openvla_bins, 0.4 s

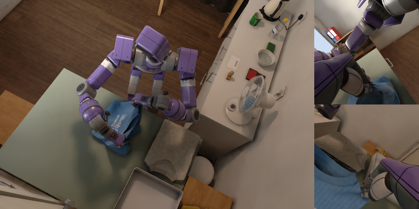R -221 210 1447, -13 41 90, 88 47 -9, 0, tips 14 39 125, 22 48 125, 6 50 127, -12 47 122. L -117 -11 1524, -32 31 89, 87 47 15, 0, tips 16 -40 125, 21 -51 126, 5 -51 126, -13 -47 122. Base. Camera 2426, 16 -39 -91

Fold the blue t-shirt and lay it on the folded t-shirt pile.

111 110 104 120 141 117 0 128 128 128 128 128 128 128 128 128 128 128 128 115 117 122 127 129 130 1 128 128 128 128 128 128 128 128 128 128 128 128 128 128 128
